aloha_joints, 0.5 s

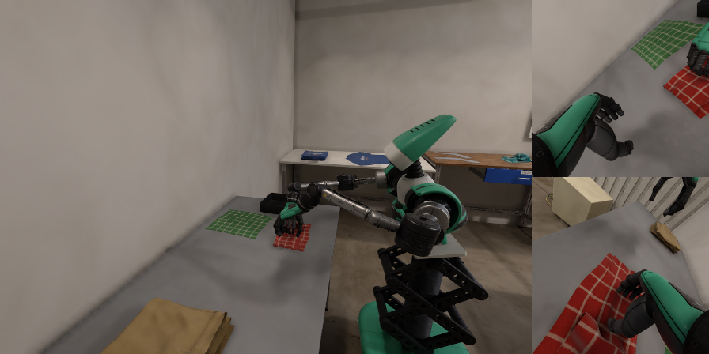R joints 88 19 -72 62 100 -70 -52, 610 6 32, -1 1 -100, 4 100 1, 50, tips 15 14 124, 21 79 125, 4 79 125, -13 80 121, -28 82 109. L joints 120 70 -95 103 82 -66 28, 584 299 172, 0 1 -100, -99 15 0, 50, tips 15 -14 124, 21 -79 125, 4 -79 125, -13 -79 121, -27 -82 110. Torso joints 166. Base. Camera 447 1224 681, 23 -93 -29, -97 -24 -1
[2.101, 1.216, -1.666, 1.806, 1.424, -1.152, 0.487, 0.52, 0.015, -0.014, 0.124, 0.021, -0.079, 0.125, 0.004, -0.079, 0.125, -0.013, -0.079, 0.121, -0.027, -0.082, 0.110, 1.533, 0.329, -1.251, 1.078, 1.745, -1.223, -0.906, 0.52, 0.015, 0.014, 0.124, 0.021, 0.079, 0.125, 0.004, 0.079, 0.125, -0.013, 0.080, 0.121, -0.028, 0.082, 0.109, 0.166, 0.000, 0.000, 0.000]

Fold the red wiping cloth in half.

[2.101, 1.216, -1.666, 1.806, 1.424, -1.152, 0.487, 0.52, 0.015, -0.014, 0.124, 0.021, -0.080, 0.125, 0.004, -0.080, 0.125, -0.013, -0.080, 0.121, -0.027, -0.082, 0.110, 1.517, 0.328, -1.252, 1.075, 1.738, -1.212, -0.916, 0.52, 0.015, 0.014, 0.124, 0.021, 0.079, 0.125, 0.004, 0.079, 0.125, -0.013, 0.080, 0.121, -0.028, 0.082, 0.109, 0.166, 0.000, 0.000, 0.000]
